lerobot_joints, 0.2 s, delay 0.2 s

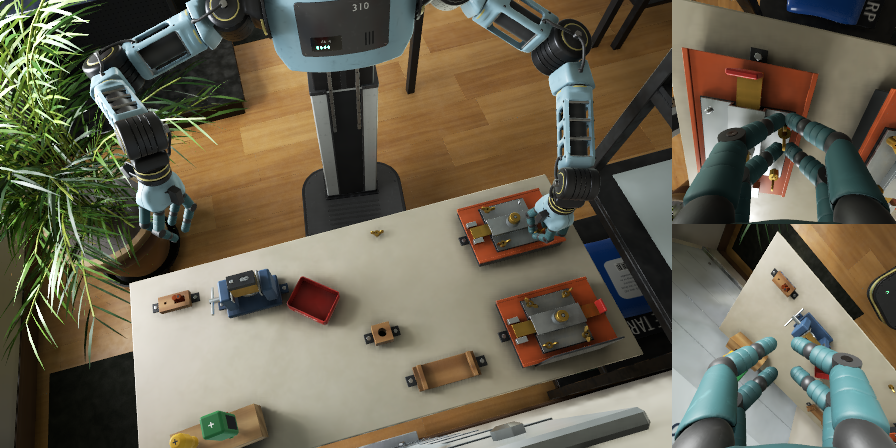R joints 57 73 -40 110 -108 98 64, 492 -394 330, 31 -12 -94, -75 58 -32, 14, tips 19 -15 131, 19 15 131, -19 15 131, -19 -15 131. L joints 47 60 -59 75 -108 77 30, 490 428 76, -1 0 -100, 95 31 0, 0, tips 19 8 131, 19 -6 131, -19 -7 131, -19 7 131. Torso joints 832. Base. Camera 925 -53 1138, -44 -2 -90, 11 99 -7
{"right_j1.pos": 56.8, "right_j2.pos": 73.2, "right_j3.pos": -39.7, "right_j4.pos": 109.5, "right_j5.pos": -108.4, "right_j6.pos": 98.0, "right_j7.pos": 64.5, "right_grip.pos": 12, "right_thumb_x.pos": 19.0, "right_thumb_y.pos": -14.9, "right_thumb_z.pos": 131.1, "right_index_x.pos": 18.6, "right_index_y.pos": 15.1, "right_index_z.pos": 131.3, "right_middle_x.pos": -18.6, "right_middle_y.pos": 15.0, "right_middle_z.pos": 131.0, "right_ring_x.pos": -18.6, "right_ring_y.pos": -15.0, "right_ring_z.pos": 131.0, "left_j1.pos": 46.8, "left_j2.pos": 60.1, "left_j3.pos": -59.4, "left_j4.pos": 75.5, "left_j5.pos": -107.6, "left_j6.pos": 77.4, "left_j7.pos": 29.8, "left_grip.pos": 0, "left_thumb_x.pos": 19.0, "left_thumb_y.pos": 8.3, "left_thumb_z.pos": 130.8, "left_index_x.pos": 18.6, "left_index_y.pos": -5.7, "left_index_z.pos": 130.9, "left_middle_x.pos": -18.6, "left_middle_y.pos": -7.4, "left_middle_z.pos": 131.1, "left_ring_x.pos": -18.6, "left_ring_y.pos": 7.1, "left_ring_z.pos": 131.2, "t1.pos": 832.0, "forward.pos": 0.0, "left.pos": 0.0, "turn_left.pos": 0.0}

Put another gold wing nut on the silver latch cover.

{"right_j1.pos": 56.8, "right_j2.pos": 73.2, "right_j3.pos": -39.7, "right_j4.pos": 109.5, "right_j5.pos": -108.4, "right_j6.pos": 98.0, "right_j7.pos": 64.5, "right_grip.pos": 13, "right_thumb_x.pos": 19.0, "right_thumb_y.pos": -14.7, "right_thumb_z.pos": 131.1, "right_index_x.pos": 18.6, "right_index_y.pos": 15.9, "right_index_z.pos": 130.9, "right_middle_x.pos": -18.6, "right_middle_y.pos": 14.9, "right_middle_z.pos": 131.0, "right_ring_x.pos": -18.6, "right_ring_y.pos": -15.3, "right_ring_z.pos": 130.7, "left_j1.pos": 46.6, "left_j2.pos": 59.8, "left_j3.pos": -59.5, "left_j4.pos": 74.8, "left_j5.pos": -107.7, "left_j6.pos": 76.9, "left_j7.pos": 29.8, "left_grip.pos": 0, "left_thumb_x.pos": 18.7, "left_thumb_y.pos": 2.2, "left_thumb_z.pos": 128.5, "left_index_x.pos": 18.6, "left_index_y.pos": 4.2, "left_index_z.pos": 126.1, "left_middle_x.pos": -18.6, "left_middle_y.pos": 5.6, "left_middle_z.pos": 125.1, "left_ring_x.pos": -18.6, "left_ring_y.pos": -5.9, "left_ring_z.pos": 125.2, "t1.pos": 832.0, "forward.pos": 0.2, "left.pos": -0.1, "turn_left.pos": 0.0}
